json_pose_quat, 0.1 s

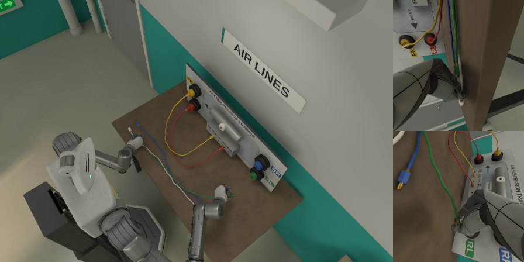R 613 -304 877, 61 -29 -74, 39 92 -5, 1, tips 16 38 135, 17 63 137, 7 49 67, -11 47 60. L 403 354 794, 11 84 -54, -99 14 0, 0, tips 17 -41 136, 17 -59 137, 7 -47 80, -11 -43 71. Base. Camera 131 -603 2493, 31 39 -87, 80 -61 1
{"right": {"position": [0.613, -0.304, 0.877], "rotation": [0.349, 0.177, 0.916, -0.092], "gripper": 0.001, "thumb": [0.016, 0.038, 0.135], "index": [0.017, 0.063, 0.137], "middle": [0.007, 0.049, 0.067], "ring": [-0.011, 0.047, 0.060]}, "left": {"position": [0.403, 0.354, 0.794], "rotation": [0.361, -0.576, 0.661, 0.318], "gripper": 0.000, "thumb": [0.017, -0.041, 0.136], "index": [0.017, -0.059, 0.137], "middle": [0.007, -0.047, 0.080], "ring": [-0.011, -0.043, 0.071]}, "base": [0.000, 0.000, 0.000]}

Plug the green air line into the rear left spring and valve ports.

{"right": {"position": [0.612, -0.304, 0.878], "gripper": 0.000, "thumb": [0.026, 0.061, 0.126], "index": [0.021, 0.038, 0.128], "middle": [0.007, 0.049, 0.068], "ring": [-0.011, 0.047, 0.059]}, "left": {"position": [0.390, 0.355, 0.792], "rotation": [0.372, -0.552, 0.681, 0.305], "thumb": [0.020, -0.066, 0.126], "index": [0.022, -0.034, 0.127], "middle": [0.007, -0.047, 0.077], "ring": [-0.011, -0.043, 0.069]}}
